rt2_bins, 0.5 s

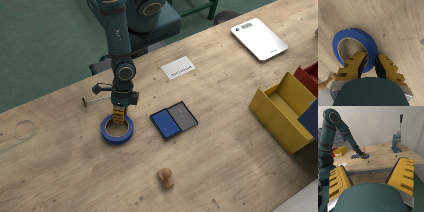R 523 -120 1250, -3 100 -7, 100 3 -2, 87. L 335 481 925, 24 27 -93, -63 -69 -36, 17. Camera 528 959 1808, -32 -43 -85, -85 52 6

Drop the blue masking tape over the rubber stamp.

0 128 128 128 128 128 128 1 126 136 155 129 128 133 239
